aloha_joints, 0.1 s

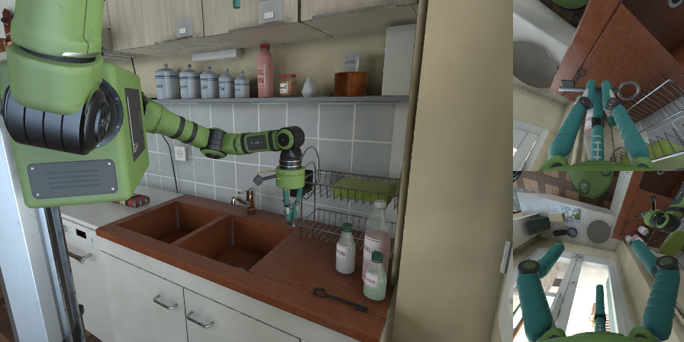R joints 165 19 -121 75 -24 111 -131, 334 -103 1534, 0 0 -100, 0 100 0, 102. L joints 58 29 -62 90 -118 100 -111, 504 138 1030, 0 0 -100, -30 95 0, 12. Torso joints 901. Camera 233 -656 1376, 21 95 -24, 98 -22 -2
[1.012, 0.511, -1.080, 1.571, -2.061, 1.738, -1.943, 0.12, 2.874, 0.325, -2.104, 1.313, -0.424, 1.937, -2.280, 1.00, 0.901]

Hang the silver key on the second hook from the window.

[1.062, 0.486, -1.088, 1.550, -2.033, 1.768, -2.022, 0.00, 2.874, 0.324, -2.104, 1.312, -0.424, 1.937, -2.280, 1.00, 0.901]
